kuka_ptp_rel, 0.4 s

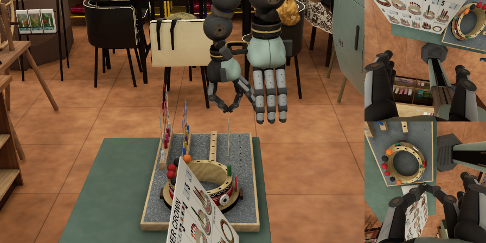R joints 119 23 -115 116 -66 24 8, 429 -83 1106, -11 1 -99, -99 11 11, 0, tips 0 -9 144, 23 78 145, 0 5 146, -23 79 145. L joints 151 44 -121 131 -75 40 -100, 387 215 1258, 0 0 -100, 0 -100 0, 126, tips 0 76 145, 23 -74 147, 0 -74 147, -23 -74 147. Torso joints 847. Base. Camera 589 1218 1727, -2 -89 -45, -100 5 -5

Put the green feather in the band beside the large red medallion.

R: PTP_REL {A1 -0.57, A2 -0.10, A3 -0.24, A4 -0.07, A5 0.22, A6 -0.63, A7 -0.03}
R: GRIP(0.4)
R: SET_thumb({thumb_x 0.0, thumb_y -5.0, thumb_z 3.3})
R: SET_middle({middle_x 0.0, middle_y 7.5, middle_z 7.0})
